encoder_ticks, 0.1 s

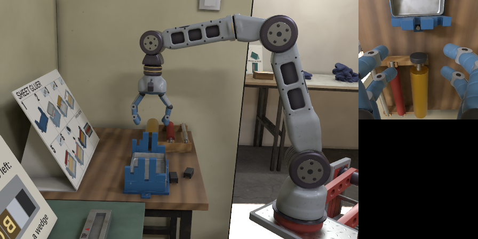R joints 49 14 90 1 77 -11, 658 -384 132, 1 2 -100, 79 -62 0, 76, tips 18 -49 147, 18 43 147, -18 43 147, -18 -42 146. Torso joints 150. Base. Camera 1342 547 454, -63 -73 -27, -76 64 5
2603,2208,3067,2059,2922,1925,76,18,-49,147,18,43,147,-18,43,147,-18,-42,146,150,0,0,2048

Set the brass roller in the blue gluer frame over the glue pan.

2679,2232,3035,2051,2927,1851,65,18,-41,147,18,39,147,-18,39,147,-18,-38,146,150,0,0,2048
